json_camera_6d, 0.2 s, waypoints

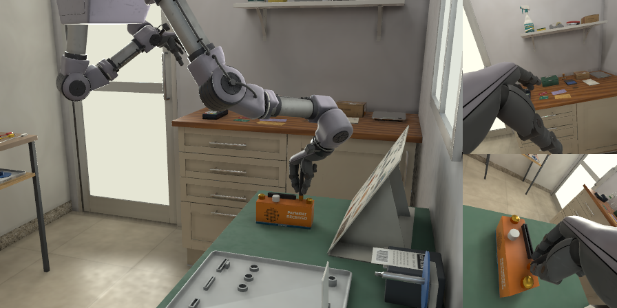R 200 99 1342, 0 97 26, -58 -21 79, 5, tips 15 35 124, 21 55 125, 5 54 125, -11 40 61, -27 38 55. L -183 -382 1813, 58 68 45, -14 63 -77, 96, tips 15 13 123, 26 -106 124, 5 -107 125, -16 -106 122, -40 -102 103. Base. Camera 550, -1 -97 -26
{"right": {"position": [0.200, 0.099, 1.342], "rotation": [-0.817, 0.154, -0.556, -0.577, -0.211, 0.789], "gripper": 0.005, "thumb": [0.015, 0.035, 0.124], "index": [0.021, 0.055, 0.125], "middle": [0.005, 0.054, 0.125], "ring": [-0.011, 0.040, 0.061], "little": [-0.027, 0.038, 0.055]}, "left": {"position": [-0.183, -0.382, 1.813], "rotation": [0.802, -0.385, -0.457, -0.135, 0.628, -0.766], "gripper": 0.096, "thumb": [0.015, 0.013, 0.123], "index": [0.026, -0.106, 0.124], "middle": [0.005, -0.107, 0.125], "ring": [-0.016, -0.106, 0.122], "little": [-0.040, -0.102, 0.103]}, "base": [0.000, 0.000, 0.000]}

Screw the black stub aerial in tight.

{"right": {"position": [0.199, 0.101, 1.343], "rotation": [-0.999, 0.019, -0.050, -0.054, -0.258, 0.965], "gripper": 0.000, "thumb": [0.017, 0.054, 0.117], "index": [0.020, 0.045, 0.121], "middle": [0.005, 0.046, 0.121], "ring": [-0.011, 0.041, 0.057], "little": [-0.027, 0.039, 0.052]}, "left": {"position": [-0.183, -0.382, 1.813], "rotation": [0.802, -0.385, -0.457, -0.136, 0.627, -0.767], "gripper": 0.096, "thumb": [0.015, 0.013, 0.123], "index": [0.026, -0.105, 0.124], "middle": [0.005, -0.107, 0.125], "ring": [-0.016, -0.106, 0.122], "little": [-0.040, -0.102, 0.103]}, "base": [0.000, 0.000, 0.000]}
